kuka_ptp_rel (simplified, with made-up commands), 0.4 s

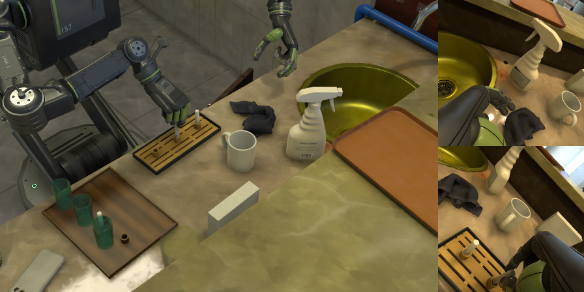R joints 80 22 -84 112 -137 87 -105, 474 10 76, 7 -1 -100, 97 22 6, 0, tips 16 36 125, 16 58 125, 6 44 65, -10 42 57, -22 41 52. L joints 52 69 -43 93 101 -56 49, 533 302 142, 0 -81 -59, -94 -20 28, 64, tips 15 -7 124, 24 -86 125, 6 -86 125, -10 -40 66, -21 -39 60. Torso joints 258. Base. Camera 1336 -747 1153, -48 51 -71, 71 70 2

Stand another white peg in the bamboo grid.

R: PTP_REL {A1 -0.24, A2 0.05, A3 -0.28, A4 -0.18, A5 -0.31, A6 -0.36, A7 0.02}
R: SET_thumb({thumb_x 0.7, thumb_y 3.4, thumb_z -1.8})
R: SET_index({index_x 0.7, index_y -3.2, index_z -2.2})
R: SET_middle({middle_x 0.1, middle_y 0.1, middle_z -1.0})
R: SET_little({little_x -0.4, little_y 1.0, little_z -1.0})
L: PTP_REL {A1 0.04, A2 -0.09, A3 -0.02, A4 -0.12, A5 -0.02, A6 -0.05, A7 -0.03}
L: GRIP(64.4)
